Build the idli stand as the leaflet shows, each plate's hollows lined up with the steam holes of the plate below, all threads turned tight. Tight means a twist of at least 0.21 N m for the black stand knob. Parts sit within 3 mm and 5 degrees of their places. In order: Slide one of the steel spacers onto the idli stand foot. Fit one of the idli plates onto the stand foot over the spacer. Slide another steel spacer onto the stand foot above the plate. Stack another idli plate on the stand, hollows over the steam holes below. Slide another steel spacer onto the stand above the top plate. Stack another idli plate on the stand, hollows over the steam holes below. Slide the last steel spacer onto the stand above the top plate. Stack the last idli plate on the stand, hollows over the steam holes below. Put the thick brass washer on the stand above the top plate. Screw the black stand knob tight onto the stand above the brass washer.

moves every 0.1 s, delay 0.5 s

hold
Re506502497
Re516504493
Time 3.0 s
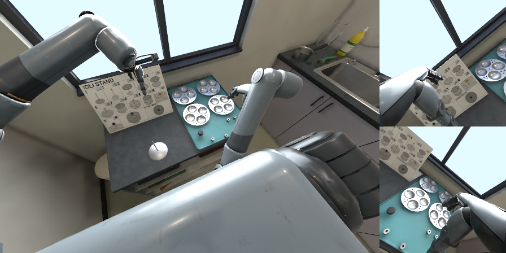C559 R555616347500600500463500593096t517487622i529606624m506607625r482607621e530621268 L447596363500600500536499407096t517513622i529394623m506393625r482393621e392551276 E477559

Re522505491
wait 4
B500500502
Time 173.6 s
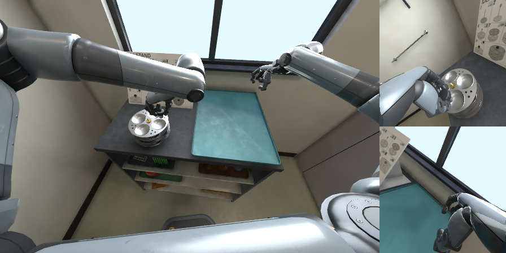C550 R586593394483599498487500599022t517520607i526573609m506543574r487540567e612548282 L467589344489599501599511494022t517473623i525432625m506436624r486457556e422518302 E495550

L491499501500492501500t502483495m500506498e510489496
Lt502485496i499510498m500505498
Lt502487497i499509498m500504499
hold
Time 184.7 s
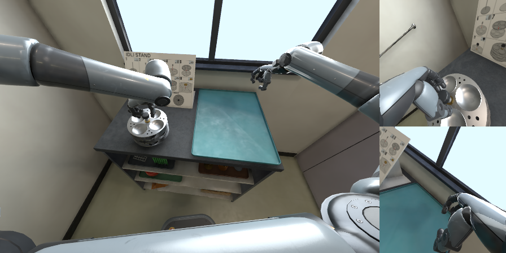C550 R586593394483599498487500599022t517520607i526573609m506543574r487540567e612548282 L450599351501600501600499492042t517483624i526424625m506424625r487460567e409516295 E495550

L499500501t500499500i500501500m500501500
L498501501t500493500i499506500m500507500
Lt500488500i499511500m500512500
Lt500489500i499511500
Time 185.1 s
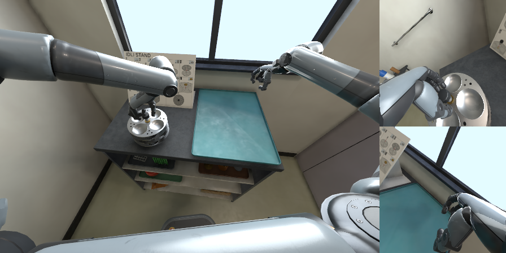C550 R586593394483599498487500599022t517520607i526573609m506543574r487540567e612548282 L450599351500600500599500515042t517483624i526424625m506424625r487460567e414516298 E495550

Lt500496499i500502500m500502499
Lt501490497i500503498m500504497r500500497
Lt502483495i500506498m500508496
Lt502482495i499507498r500500497
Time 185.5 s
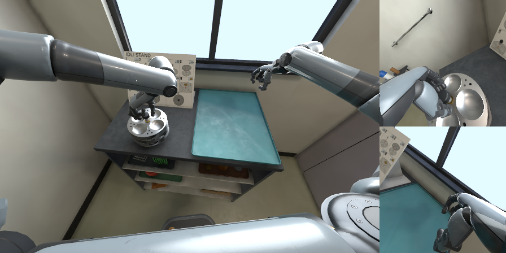C550 R586593394483599498487500599022t517520607i526573609m506543574r487540567e612548282 L450599351500600500599500514038t517481624i526426625m506426625r487460567e414517298 E495550

Li499509498m500510497r500500497
L499500500t501483495r500500497
L499502500r500500497
L500503500500502500500r500500497
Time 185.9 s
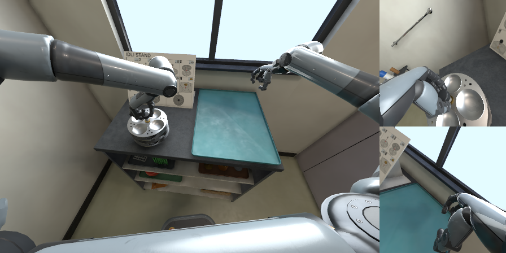C550 R586593394483599498487500599022t517520607i526573609m506543574r487540567e612548282 L450599351500600500599500514025t517474623i525432624m506433624r487460565e413517298 E495550

L500504500500513500500
L500503500500527500500t502482495r500499497
L500503500500541500500
L500503501500551500500e471494478
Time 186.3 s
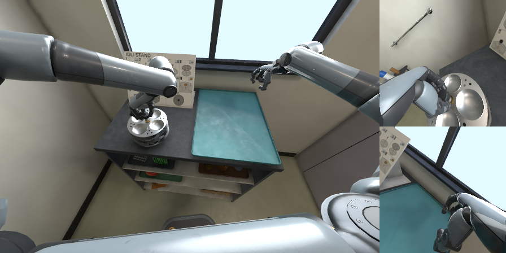C550 R586593394483599498487500599022t517520607i526573609m506543574r487540567e612548282 L450599351500600500599500514023t517473623i525433624m506433624r487460561e413517298 E495550

L500503501500555500500r500499499
L500503501500556499500e462501468
L501503501500556499500
L501502501501556500500e464508464
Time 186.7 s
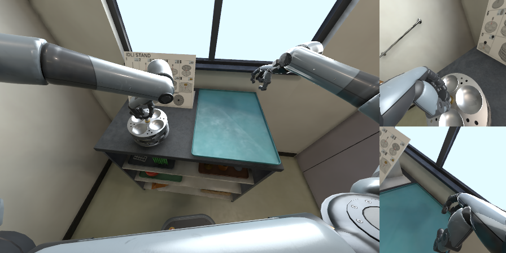C550 R586593394483598498487500599022t517520607i526573609m506543574r487540567e612548282 L450600351500600500599500487023t517473623i525433624m506433624r487459558e411516296 E495550

L501502501501556500500
L502502501501555500500
L502502500501549499500e486503477
L502502500500542499500
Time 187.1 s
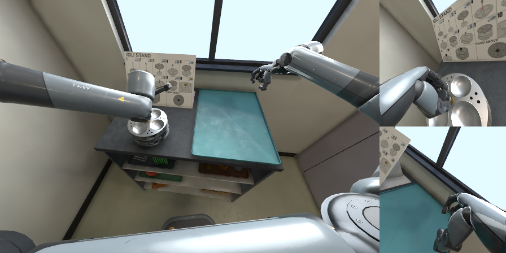C550 R586593394483598498487500599022t517520607i526573609m506543574r487540567e612548282 L450600352500600499568499427023t517473623i525433624m506434624r487458557e397515286 E495550

L502502500500537500500
L502502500500534500500
L501502500500531500500e503499504
L501502501500529500500e497513506
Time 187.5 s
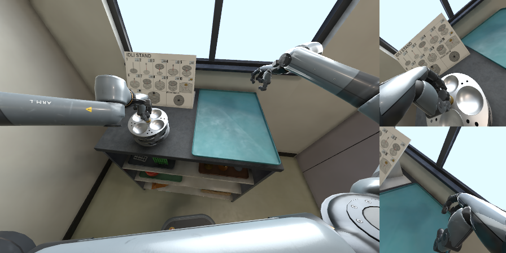C550 R586593394483599498487500599022t517520607i526573609m506543574r487540567e612548282 L450600352499600499484499401023t517473623i525433624m506433624r486458557e384519272 E495550

L501502501500531500500e493524509
L500502500500536500500e494531514
L500503500500541500500e499532520
L501503500499546500500
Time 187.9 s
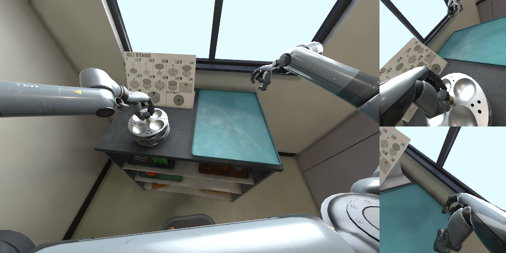C550 R586593394483599498487500599022t517520607i526573609m506543574r487540567e612548282 L450600352499600499441499419023t517473623i525433624m506434624r486458557e383516269 E495550

L501502499499551500500
L501503499499555500500
L501503499499556500500e529516538
L501503498499550500500
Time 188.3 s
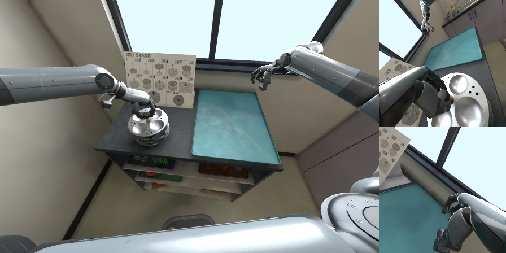C550 R586593394483599498487500599022t517520607i526573609m506543574r487540567e612548282 L450600352499600500407499462023t517473623i525433624m506434624r486458557e381524272 E495550

L501503498499541500500
L501502498499527500500
L501503498499512501500
hold
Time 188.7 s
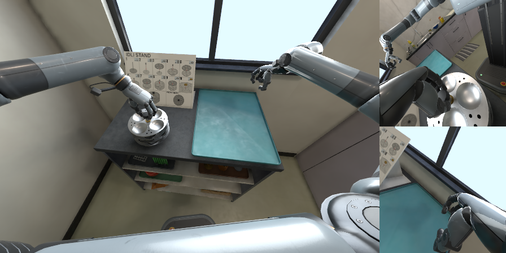C550 R586593394483599498487500599022t517520607i526573609m506543574r487540567e612548282 L450600351499600501404499526023t517473623i525433624m506434624r486458557e387534285 E495550

hold
L500502498t501482495i500507498m500507497r500499500
L500501499t500491498i500503499m500504499
L500500500t501500500i500499500m500501500r500501500
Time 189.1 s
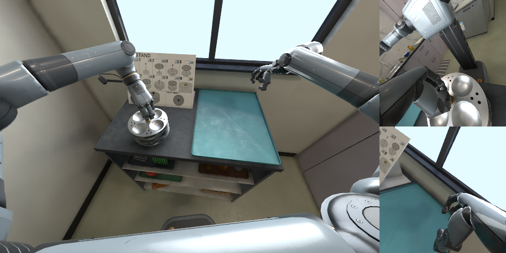C550 R586594394483599498487500599022t517520607i526573609m506543574r487540567e612548282 L450600351500600501435500576023t517474623i525434624m506434624r486458557e397538295 E495550

L500499500t500501500m500499500r500501500
L500499500500499500500t500501500i500499500m500498500
L501499500500494500500t500502500i500498500m500498500e497495496
L501499500500487500500t500503500i500497500m500497500
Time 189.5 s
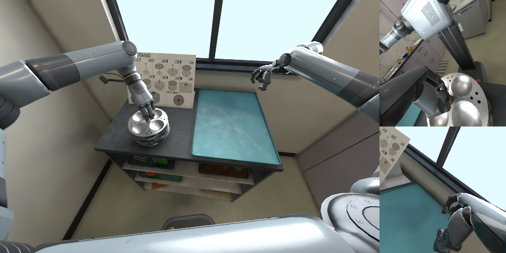C550 R586593394483599498487500599022t517520607i526573609m506543574r487540567e612548282 L450600351500600501437499577023t517474623i525434624m506434624r486457556e398538295 E495550

L500499500500484500500t500504500i500495500m500495500r500501504
L500500500500481499500r500501505
L500500501500468499500r500501505e481492480
L500500501500454500500r500501506
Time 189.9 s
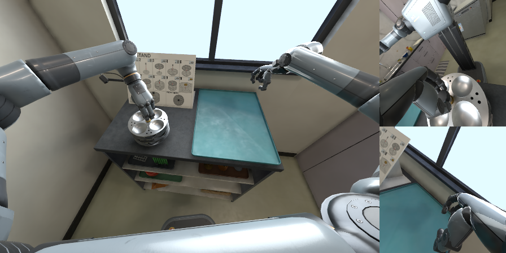C550 R586593394483599498487500599022t517520607i526573609m506543574r487540567e612548282 L450600351499600500436499577027t517476623i525432624m506432625r487458556e398538296 E495550

L500499500500447500500
L500498499501446499500r500500504e476482462
L500499500501450499500
L501499500501456499500e490479473
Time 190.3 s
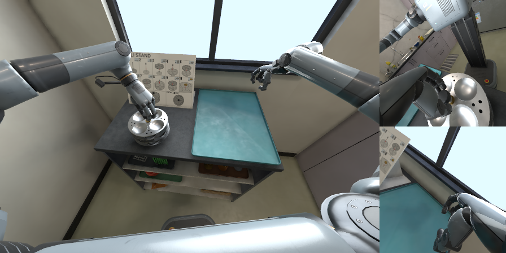C550 R586593394483598498487500599022t517520607i526573609m506543574r487540567e612548282 L451600352499600500417500556036t517480623i526427624m506427625r487459561e394537292 E495550

L502500500501460499500
L501499500501464499500e498483484
L501500499500467499500
L501500499500467499500e500493493
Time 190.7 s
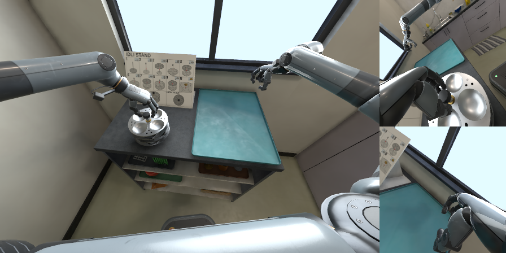C550 R586593394483598498487500599022t517520607i526573609m506543574r487540567e612548282 L451599352498600499401498483037t517480623i526427624m506427625r487460566e384530279 E495550

L501500499500465500500
L500500500501463500500
L500500501501461500500
L500500501500454499500e510500519
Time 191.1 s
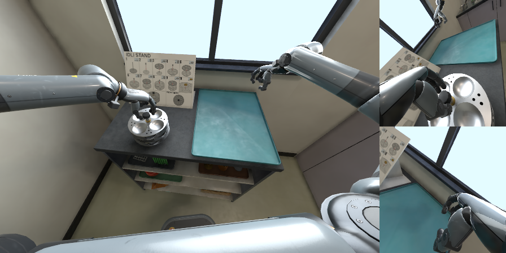C550 R586593394483598498487500599022t517520607i526573609m506543574r487540567e612548282 L450599352499600499427499432037t517480623i526427624m506427625r487460567e381523270 E495550

L500500500500448499500
L500500501500445500500e526493535
L500500501500445501500
L499500500499445501500e537494538
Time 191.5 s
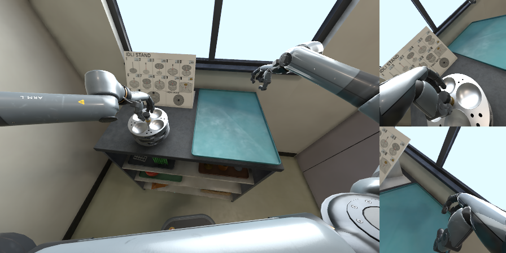C550 R586593394483598498487500599022t517520607i526573609m506543574r487540567e612548282 L450599352499600499465499406037t517480623i526427624m506427625r487460567e380522269 E495550

L499501499499445500500
L499500499499444500500e537500531
L500501498498447500500t499497500i500502500m500503500
L501500499498455501500t499491500i499507500m500505500
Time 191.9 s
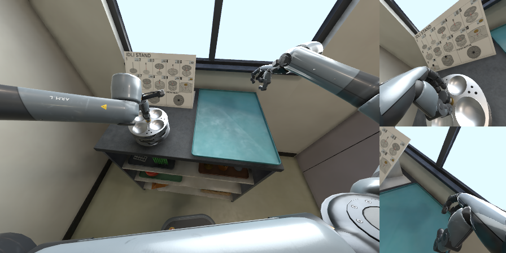C550 R586593394483599498487500599022t517520607i526573609m506543574r487540567e612548282 L450599352501600500546499411037t517480623i526427624m506427625r487460567e387521279 E495550

L501501499498466501500t500490500i499510500m500505500e523500514
L501500499499481500500t500501500i500504500m500505500e516493506
Li500501500m500505500
Lt501495499i500502500m500502499e503496499
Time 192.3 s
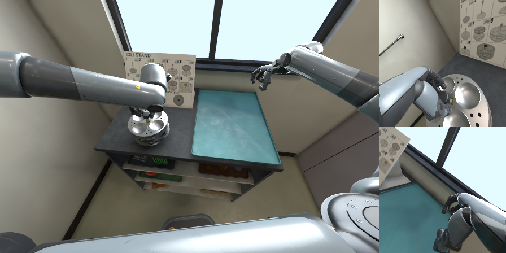C550 R586593394483599498487500599022t517520607i526573609m506543574r487540567e612548282 L450599352501600501596499472037t517480623i526427624m506427625r487460567e402520293 E495550

L500500499t501486497i500505499m500504498r500500498
Lt502483496i499507498m500505497r500500497
L500501499t501485497m500506498r500500497
L499502499r500500497
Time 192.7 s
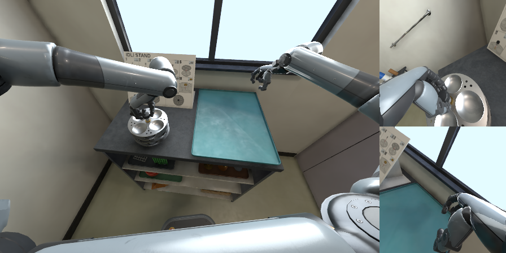C550 R586594394483599498487500599022t517520607i526573609m506543574r487540567e612548282 L450600352500600501599500513027t516476624i525433625m506432625r487460567e411520298 E495550

L499504499500503500500r500500497
L500504499500514500500t502484496i499508498m500507498r500500497
L500504500500527500500t502482495i499509498m500508497r500500497
L499504500500540500500t502481495r500500497
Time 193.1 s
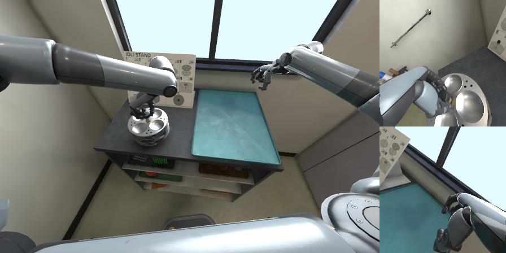C550 R586593394483598498487500599022t517520607i526573609m506543574r487540567e612548282 L450599352500600500599500513024t517474623i525434624m506433624r487460565e412519298 E495550

L499503500500549500500
L500503501500553500500r500499498
L500503501500553500500
L500503501500553500500e464504467
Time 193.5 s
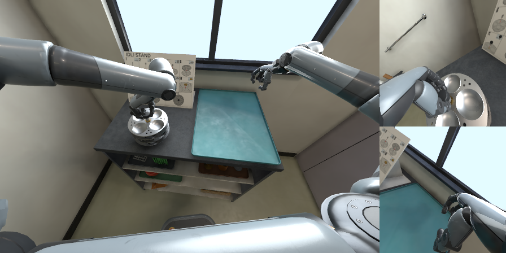C550 R586593394483598498487500599022t517520607i526573609m506543574r487540567e612548282 L450600352500600501600500504023t517474623i525434624m506434624r487460561e411519298 E495550

L500503501500553500500i499509497r500499499
L500502501501554500500
L500502501501553500500e477505468
L500502501501549500500
